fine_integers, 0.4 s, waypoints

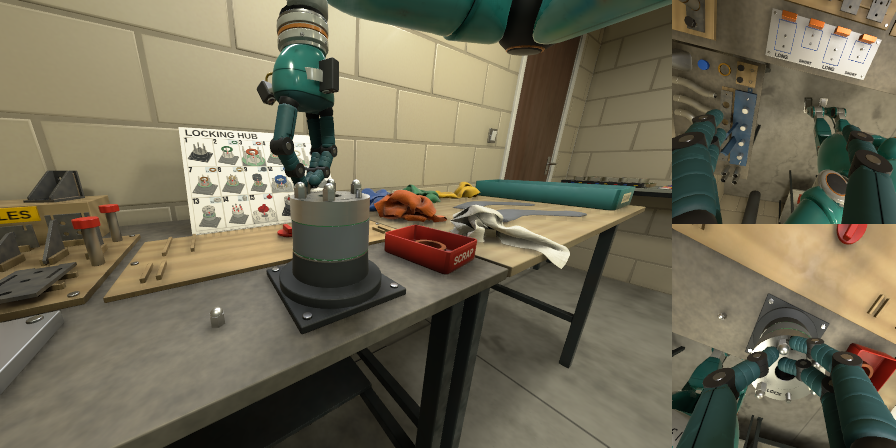R 439 -231 1000, 0 0 -100, 31 -95 0, 4, tips 0 -14 145, 12 14 147, -12 0 142. L 339 403 1263, 0 0 -100, 0 -100 0, 126, tips 0 75 145, 12 -74 147, -12 -74 147. Base. Head -40 15. Camera 175 -60 1020, 74 -62 -26, -64 -77 0
43881,-23053,100007,-31017,-4987,-24,401,0,-1411,14524,1151,1386,14701,-1151,14,14177,33874,40287,126298,31415,4,71,12610,0,7513,14545,1152,-7404,14655,-1151,-7405,14655,0,0,0,-6976,2617

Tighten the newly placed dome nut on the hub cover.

43404,-21070,102687,-30307,-8259,-28,1638,0,-1737,14562,1151,1686,14701,-1152,1484,14611,33896,40284,126290,31414,4,67,12610,0,7513,14545,1152,-7404,14655,-1151,-7405,14655,-2,-8,0,-6972,2616
